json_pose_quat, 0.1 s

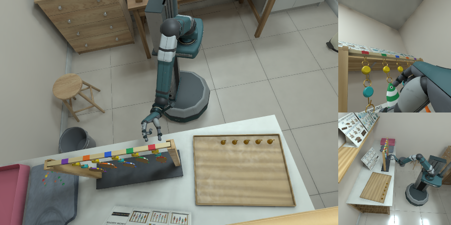R 41 -742 1077, 42 -91 -8, -67 -36 65, 37, tips 15 11 125, 15 81 125, 6 44 74. Base. Camera 249 -938 1908, -18 37 -91, 97 22 -10
{"arm": {"position": [0.041, -0.742, 1.077], "rotation": [0.542, 0.717, -0.157, 0.409], "gripper": 0.037, "thumb": [0.015, 0.011, 0.125], "index": [0.015, 0.081, 0.125], "middle": [0.006, 0.044, 0.074]}, "base": [0.000, 0.000, 0.000]}

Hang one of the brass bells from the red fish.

{"arm": {"position": [0.072, -0.708, 1.045], "rotation": [0.480, 0.754, -0.173, 0.413], "gripper": 0.022, "thumb": [0.015, 0.021, 0.125], "index": [0.015, 0.073, 0.125], "middle": [0.006, 0.044, 0.073]}}
